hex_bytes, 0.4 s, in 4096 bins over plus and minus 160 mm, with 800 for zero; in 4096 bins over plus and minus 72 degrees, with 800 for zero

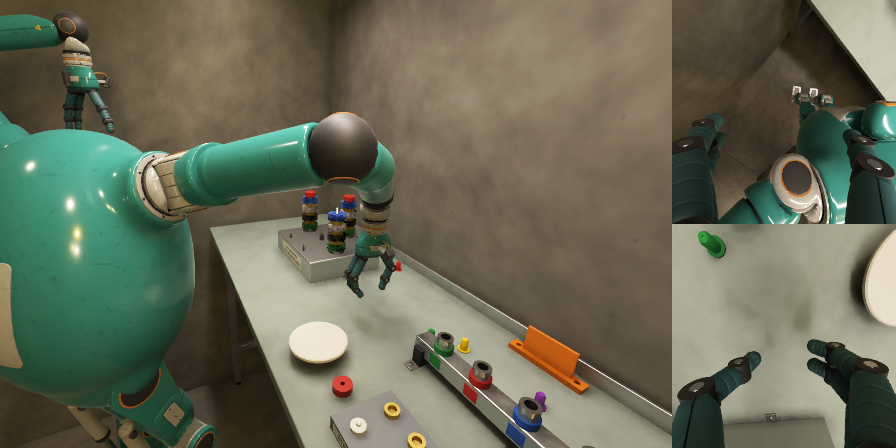R 98 404 704, 1 100 1, -91 1 -41, 50, tips 0 -34 145, 12 33 146, -12 34 146. L -669 62 930, 0 100 0, 93 0 -37, 126, tips 0 75 145, 12 -74 147, -12 -74 147. Base. Camera 489, 1 33 94, 100 -3 0

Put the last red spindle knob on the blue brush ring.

8008008008008008009928008008008008008008008008008008008008008008000008008008008008008008008008008418CC6FA
